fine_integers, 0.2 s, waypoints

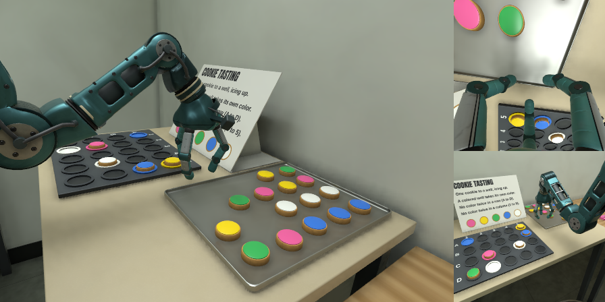R 483 -70 63, 0 1 -100, -87 50 0, 53, tips 0 -35 152, 31 18 152, -30 17 152. Base. Camera 140 -502 296, 67 66 -33, 72 -70 5
48312,-7003,6316,-15704,27191,97,5299,0,-3496,15250,3055,1764,15222,-2958,1708,15220,0,0,0

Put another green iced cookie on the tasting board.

49760,-12261,5832,-14445,27925,-24,5319,0,-3459,15247,3081,1769,15247,-2961,1715,15258,1,-1,-7
